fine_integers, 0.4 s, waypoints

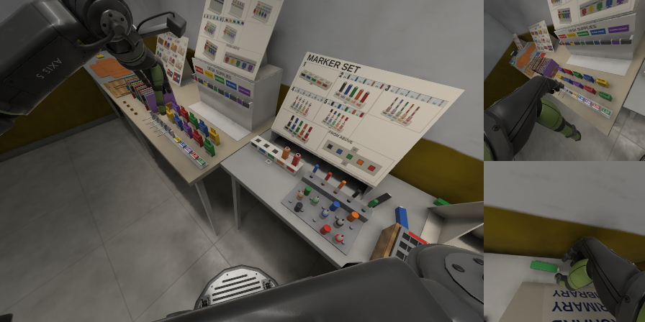R 135 -762 84, 26 21 -94, 21 -96 -16, 17, tips 15 25 124, 15 69 126, 6 44 74, -10 41 66, -21 39 59. L 554 98 300, 0 0 -100, -100 0 0, 96, tips 15 12 123, 21 -106 124, 4 -106 125, -13 -107 122, -28 -104 102. Base. Camera 97 -19 523, 64 -14 -75, -21 -98 0
13486,-76230,8392,-29073,-2713,-4157,1684,1526,2463,12418,1523,6914,12557,647,4378,7374,-980,4062,6555,-2138,3887,5913,55439,9821,30039,-22210,22212,41,9600,1506,1197,12309,2112,-10564,12424,395,-10617,12530,-1256,-10691,12154,-2814,-10439,10221,0,0,0

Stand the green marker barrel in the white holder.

14130,-76362,4290,-29073,-2716,-4163,1694,1528,2469,12419,1532,6929,12554,647,4394,7353,-981,4058,6477,-2097,3896,5858,55396,9817,30078,-22214,22215,24,9600,1505,1197,12309,2112,-10564,12424,395,-10617,12530,-1257,-10691,12154,-2814,-10438,10221,1,0,-2
